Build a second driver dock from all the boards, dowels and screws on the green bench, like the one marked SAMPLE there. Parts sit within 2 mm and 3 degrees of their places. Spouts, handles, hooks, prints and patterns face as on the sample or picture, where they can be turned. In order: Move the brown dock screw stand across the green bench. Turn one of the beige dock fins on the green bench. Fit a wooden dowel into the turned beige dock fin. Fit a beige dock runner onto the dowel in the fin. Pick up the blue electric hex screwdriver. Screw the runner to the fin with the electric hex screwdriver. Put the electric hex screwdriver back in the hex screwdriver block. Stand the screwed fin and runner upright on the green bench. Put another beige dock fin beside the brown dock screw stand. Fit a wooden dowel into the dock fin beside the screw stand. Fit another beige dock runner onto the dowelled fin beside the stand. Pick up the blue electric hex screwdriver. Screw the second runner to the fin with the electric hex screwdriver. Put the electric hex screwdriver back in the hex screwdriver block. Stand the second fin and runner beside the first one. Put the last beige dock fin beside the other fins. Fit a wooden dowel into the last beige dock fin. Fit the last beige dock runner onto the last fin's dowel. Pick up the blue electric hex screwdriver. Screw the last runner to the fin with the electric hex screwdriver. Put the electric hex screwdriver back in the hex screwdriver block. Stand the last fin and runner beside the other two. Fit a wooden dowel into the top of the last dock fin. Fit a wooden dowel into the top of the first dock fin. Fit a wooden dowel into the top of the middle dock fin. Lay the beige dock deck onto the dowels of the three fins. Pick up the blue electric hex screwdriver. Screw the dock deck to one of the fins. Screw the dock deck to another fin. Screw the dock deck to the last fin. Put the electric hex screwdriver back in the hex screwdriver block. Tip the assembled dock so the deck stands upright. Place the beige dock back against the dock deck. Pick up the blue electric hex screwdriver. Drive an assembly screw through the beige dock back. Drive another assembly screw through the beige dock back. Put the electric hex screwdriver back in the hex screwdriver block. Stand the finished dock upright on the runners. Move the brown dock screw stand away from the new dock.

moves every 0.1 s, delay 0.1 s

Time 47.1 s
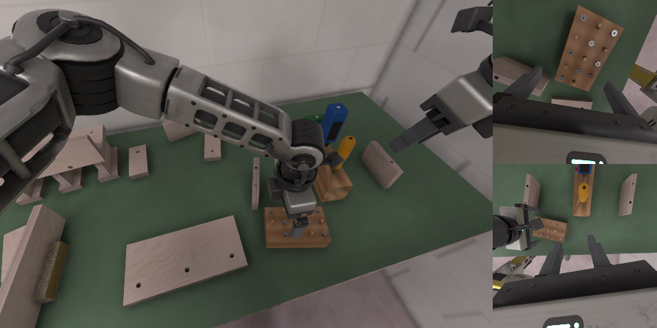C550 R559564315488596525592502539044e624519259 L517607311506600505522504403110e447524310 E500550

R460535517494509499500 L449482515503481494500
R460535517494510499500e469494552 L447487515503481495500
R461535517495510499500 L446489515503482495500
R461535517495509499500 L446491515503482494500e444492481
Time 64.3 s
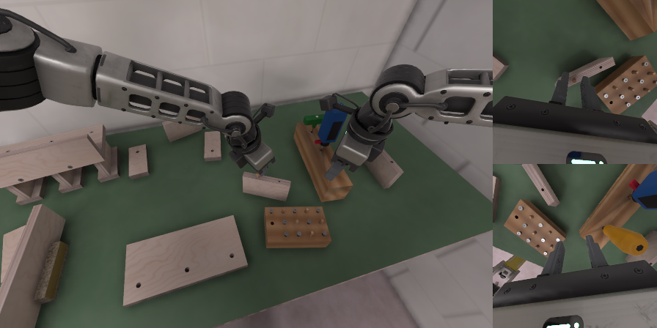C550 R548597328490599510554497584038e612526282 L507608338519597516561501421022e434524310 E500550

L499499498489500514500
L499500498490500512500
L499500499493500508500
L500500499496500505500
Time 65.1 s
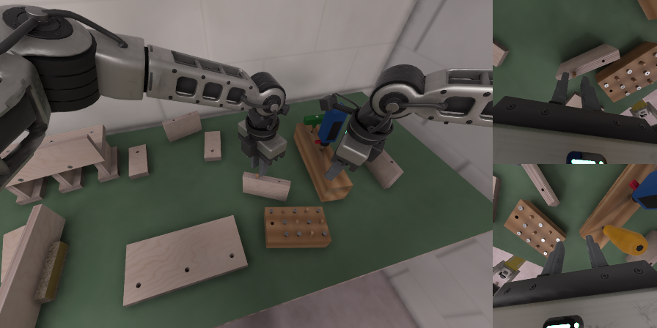C550 R548597328490599510554497584038e612526282 L506607337500600500561500421022e445526310 E500550

hold
hold
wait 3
L500501501
L500504501
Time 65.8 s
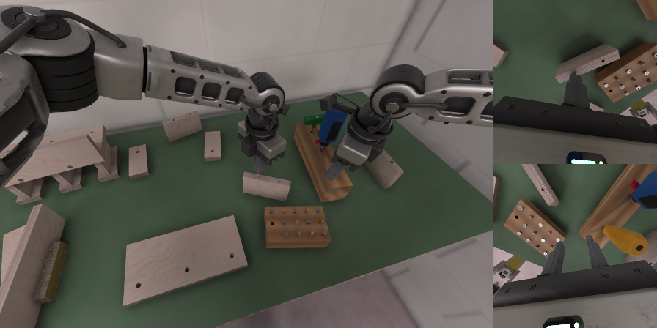C550 R548597328490599510554497584038e612526282 L506607337500600500561500421000e445526310 E500550

L500507500
L500509500
L500510500
L500510500
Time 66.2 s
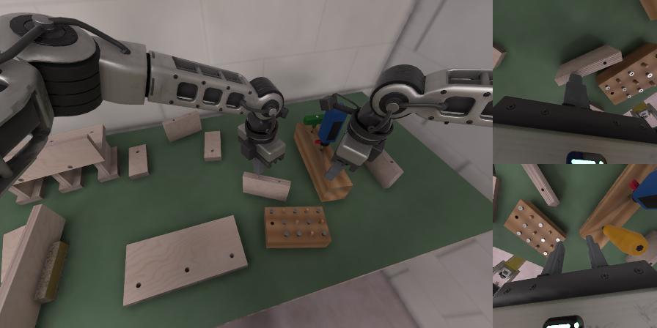C550 R548597328490599510554497584038e612526282 L506610338501600500561500421000e445528310 E500550

L500510499500500501500
L500514499
L500518499
L499521499
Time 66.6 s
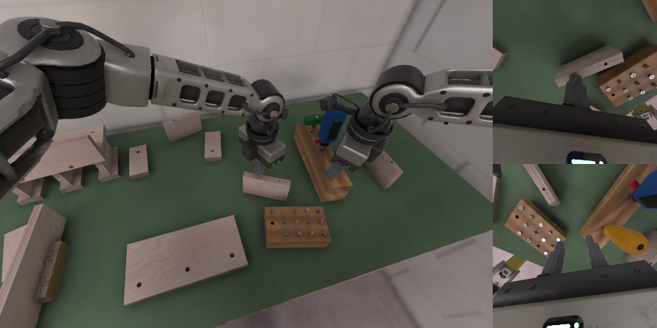C550 R549597328490599510554497584038e612526283 L507611339500600501561501421000e446528311 E500550

L499523498
L499524498
L499524498
hold
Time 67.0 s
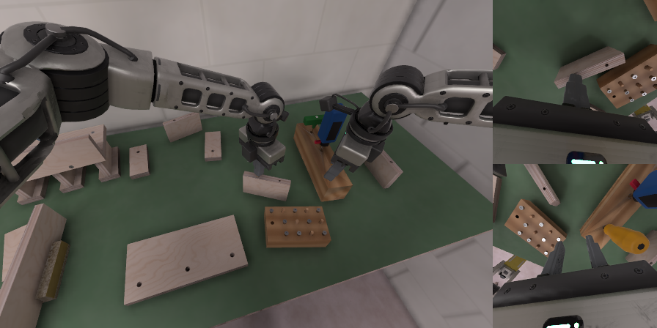C550 R549597329490599511554497584038e612526283 L507612339500600501561501421000e447529311 E500550

hold
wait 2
L499519497
L499514497
L499509498
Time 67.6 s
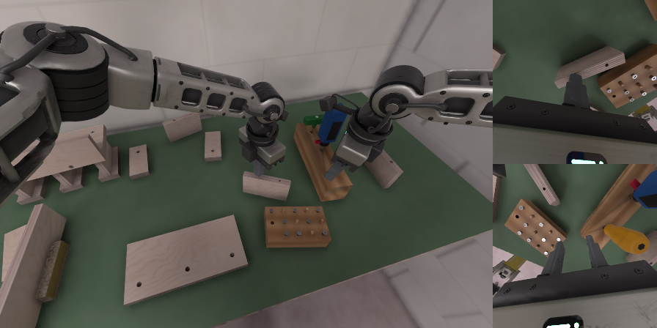C550 R548597328490599510554497584038e612526283 L507612338499600501561501421000e447529311 E500550

L500505499
L500504499
L500503500
hold
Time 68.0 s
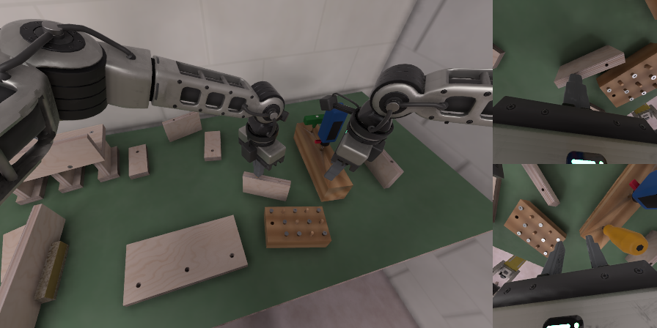C550 R548597328490599510554497584038e612526282 L506612338500600500561500421000e446529310 E500550

hold
L500500500
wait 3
R500495500500502500500 L500500500500500500522
R501487501501503501500
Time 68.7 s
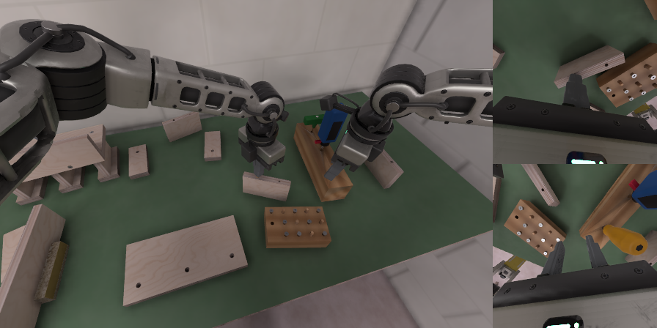C550 R548596328490599510555497584038e612526282 L506612338500600500561500421000e446529310 E500550

R503475502502506502500
R506465502502509502500
R511456504503511503500 L499498500
R516453506503512503500 L497494500
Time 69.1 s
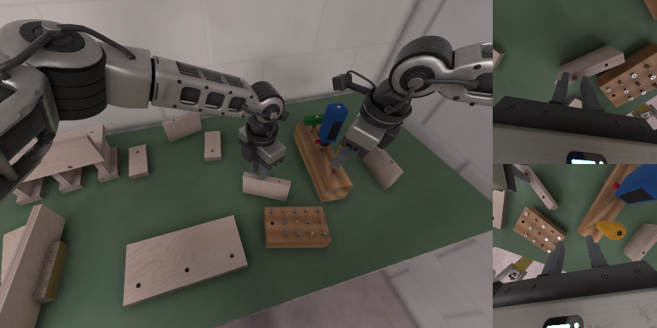C550 R551582329488598515564496576038e615522277 L506611337500600500561500421022e446528310 E500550

R524455509503513504500 L489487500501498499500
R530461512503513504500 L478482499502497498500
R534470512503512503500 L463482500503495498500
R533479511503510502500 L452484500503494498500
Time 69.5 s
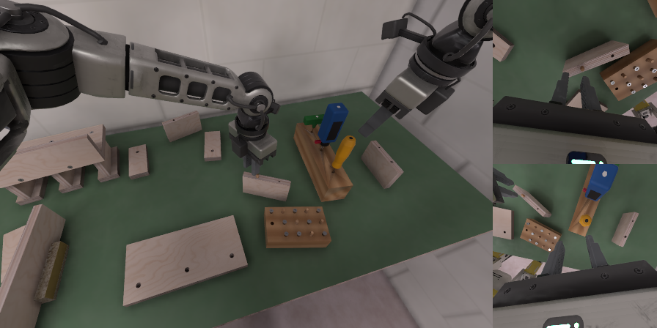C550 R563565334486597522578497563038e619519269 L497605337502600503564501424022e435522310 E500550

R525487509502507502500 L446486500503494497500
R516494506501504501500 L445486500503494497500
R507498503501502500500 L445487500504493498500
L445487500504493498500
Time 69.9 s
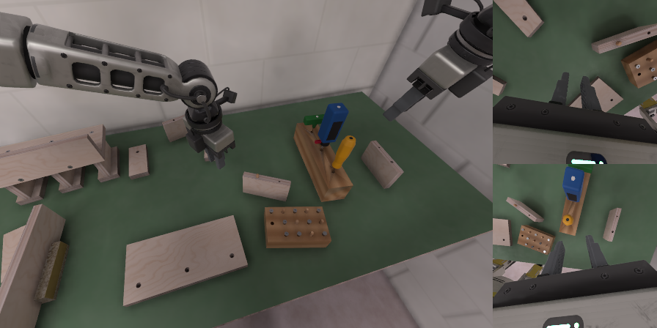C550 R571561336486596525582497557038e621519265 L474599337505599509572502430022e412517302 E500550

R500500500 L444487499503494498500e452492470
L444486500503494497500e455493466
Re499495500 L445486500503493497500
L446486500503493498500
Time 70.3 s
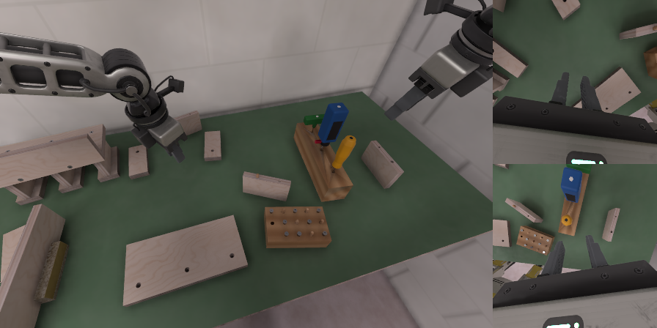C550 R571561336486596526582497557038e621518265 L450592337509599515578502438022e392514288 E500550

L446487500504494498500
L450488500503494498500
L462491500502495499500
L476493501502497499500
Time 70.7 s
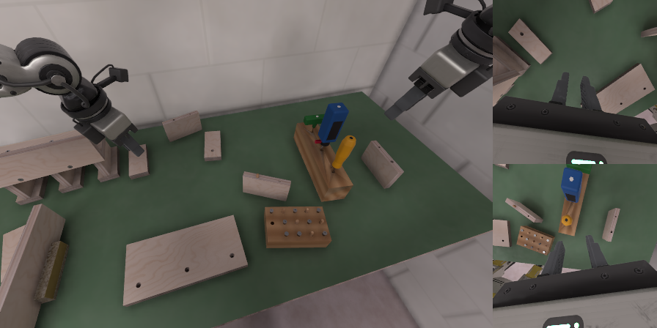C550 R571561337486596526582497557038e621518265 L430587337510597520583502445022e379516273 E500550

L489497501
hold
hold
hold
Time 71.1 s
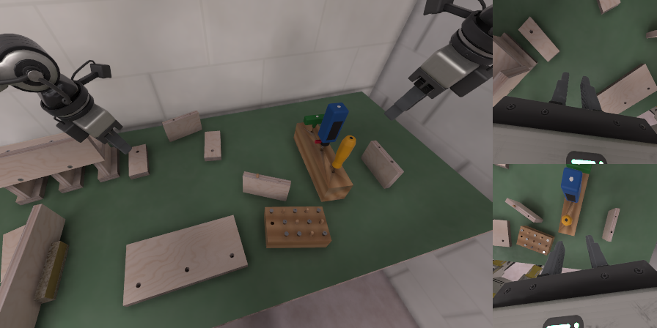C550 R571561336486596526582497557038e621518265 L427587337511597521584503445022e378517271 E500550

hold
B500500499
B499500490
B496500475
R501500499 B493500457
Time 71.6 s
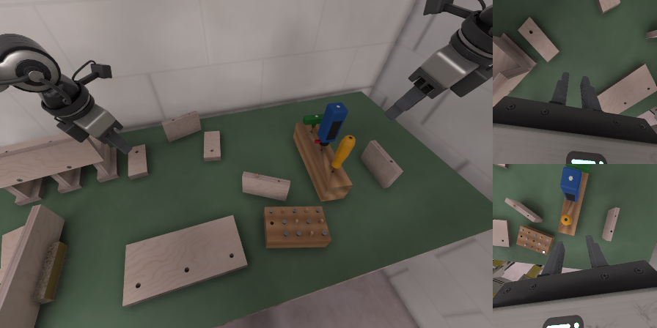C550 R571561336486596525582497557038e622518263 L427587337511597521584503445022e379517272 E500550

R502500499 L502499500 B491500443
R502500499 B491501435
R501500500500501500500 B491501433
B491501437
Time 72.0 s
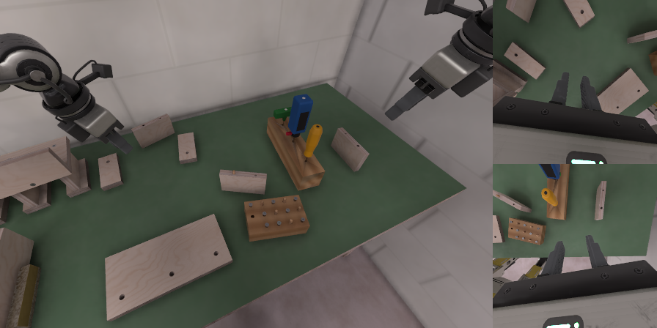C550 R571561336486596526582497557038e622518261 L428587337510597521584503445022e379517274 E500550

B492500447
B494500462
B497500480
R498500501 L498501500
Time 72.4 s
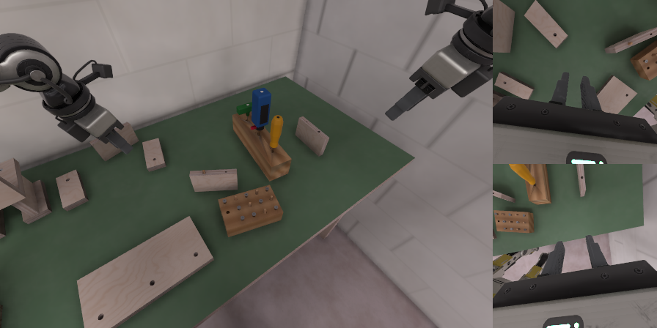C550 R571561336486596526583497556038e621518264 L428586338510597521584503445022e378517272 E500550

R498500501500499500500
hold
hold
L500500500500500500540
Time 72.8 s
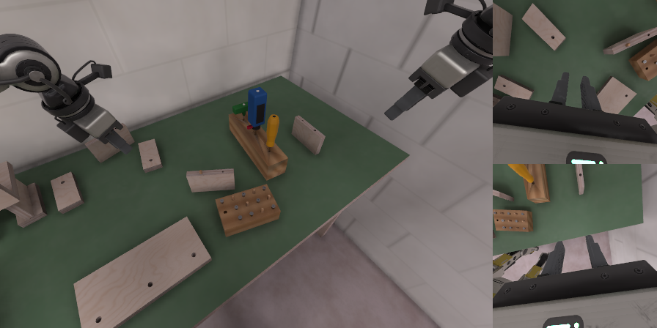C550 R571561336486596526582497557038e621518265 L427587337510597521584503445022e378517271 E500550

L499502502500503501540
L498505505500507502540
L498508508500512503524
L497510511500516505500
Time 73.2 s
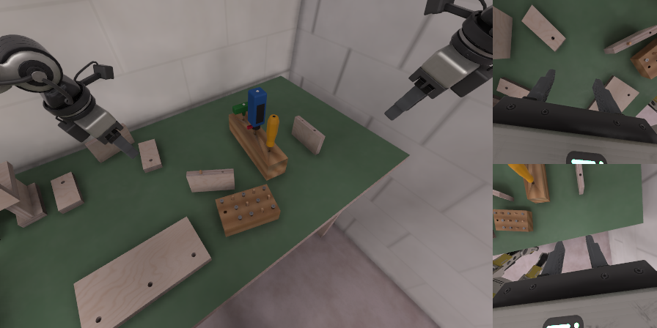C550 R571561336486596526582497557038e621518265 L427588339510597520580504440080e379517273 E500550

L496512512500518506500
L495513513500519505500
L495512513500519505500
L496512513501519506500
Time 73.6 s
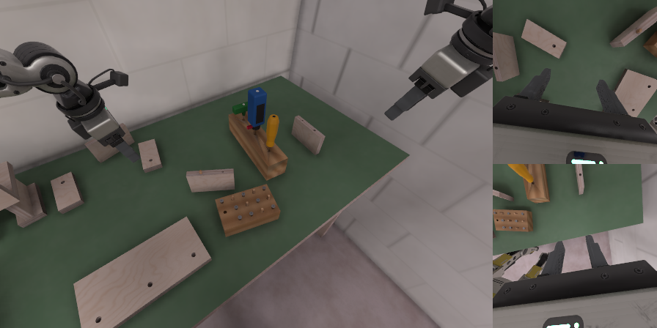C550 R571561336486596526582497557038e621518265 L425593344508598517560509421082e382519278 E500550

L496512513501519506500
L495512513500519505500
L495512513500519505500
L495512513501519506500e509502511
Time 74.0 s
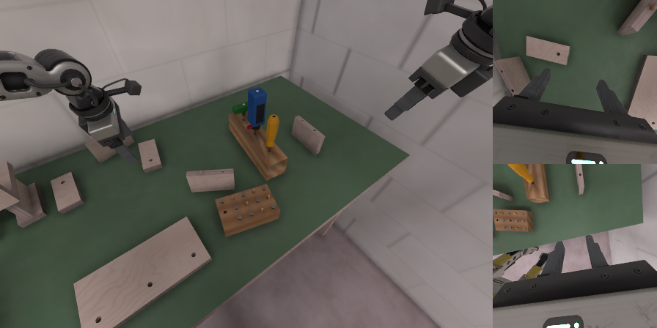C550 R571561336486596526582497557038e621518265 L423598349505599516535513407082e386521283 E500550

L496513513501519506500e510503512
L496512514500519506500e510504511
L496512513500519505500e511506513
L495512513500519505500
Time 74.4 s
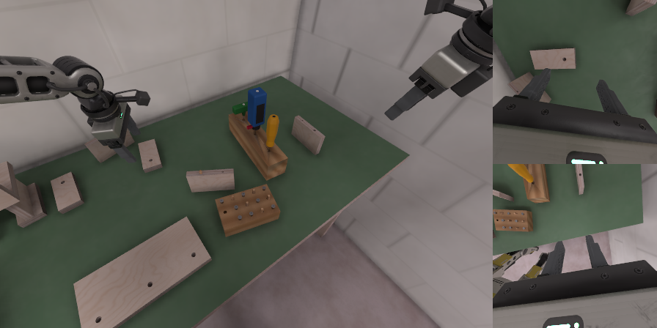C550 R571561336486596526582497557038e621518265 L421604355501599516506516401082e390522288 E500550

L495513513500519506500
L495512514501519506500
L496512514501519506500
L495512514500519505500
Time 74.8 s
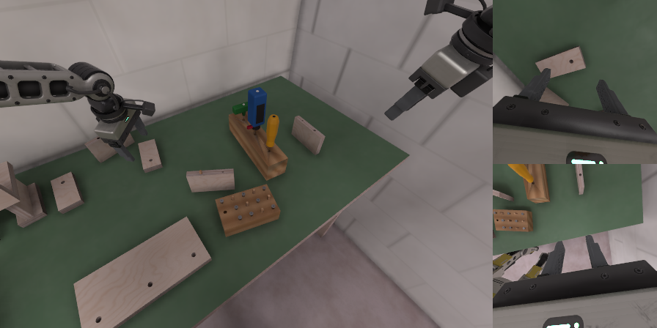C550 R571561336486596526582497557038e621518265 L419609361497599516478515404082e394526292 E500550

L496513513500519505500
L496512513500519506500
L495512514501519506500
L495512514501519505500
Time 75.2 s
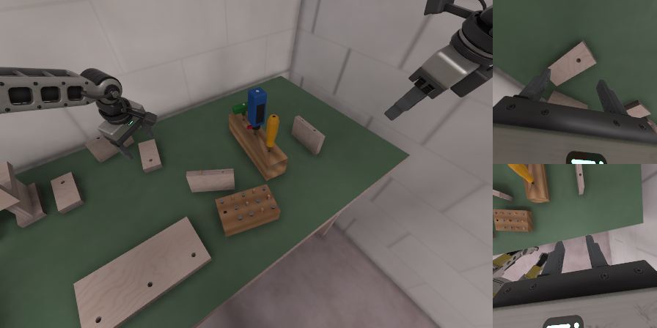C550 R571561336486596526582497557038e621518265 L417614367494598517450512414082e399530296 E500550

L495512514500519505500
L496512513500519506500
L496513513501519506500
L496512514501519506500
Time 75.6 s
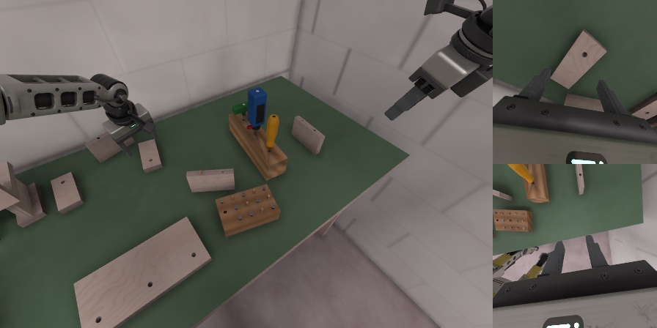C550 R571561336486596526582497557038e621518265 L415620372491598520428507431082e404535299 E500550

L496512514500518506500
L496511513500517505500
L496509510500514504500
L498505507500509503500
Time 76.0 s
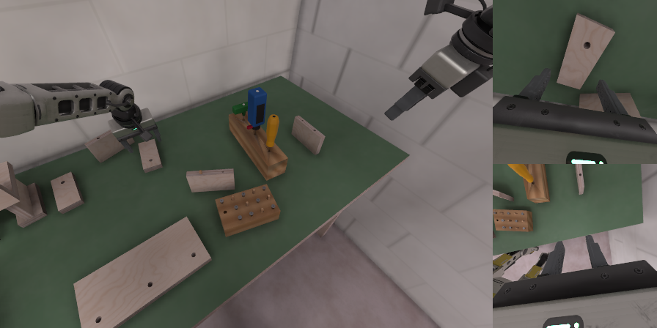C550 R571561336486596526582497557038e621518265 L413625378489597522412501452082e410541301 E500550

L500503503500505501500
hold
L499500500
hold
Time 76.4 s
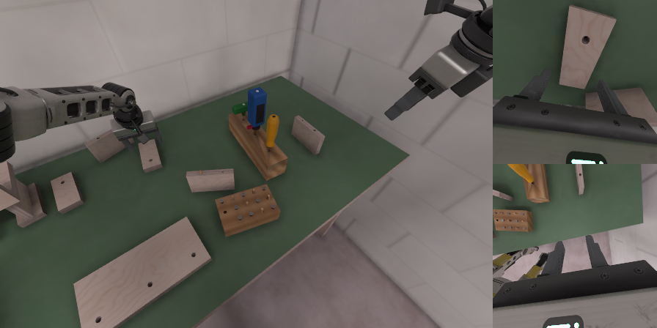C550 R571561336486596526582497557038e621518265 L413626379489597523409500458082e411542302 E500550

hold
L500504500
L500509500
L500514500501499500500
L500516500
